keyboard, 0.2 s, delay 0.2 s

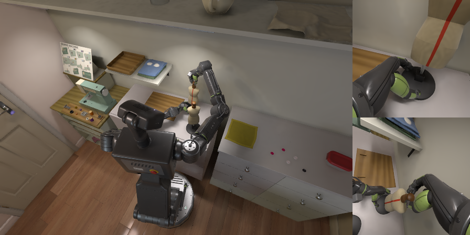R 70 827 945, 1 100 -1, -49 1 87, 21, tips 15 28 124, 23 62 125, 6 66 125, -9 40 66, -21 39 59. L 39 1120 942, 73 68 12, 9 9 -99, 66, tips 15 -6 125, 24 -87 125, 6 -88 125, -10 -40 66, -21 -39 60. Base. Camera 1147, -6 80 60, 100 7 0

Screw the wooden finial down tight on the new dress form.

R> a1 w1 e22 x18 index -1 -1 -1 middle -1 -3 0 ring 0 0 -3 little 1 0 -1 L> x15
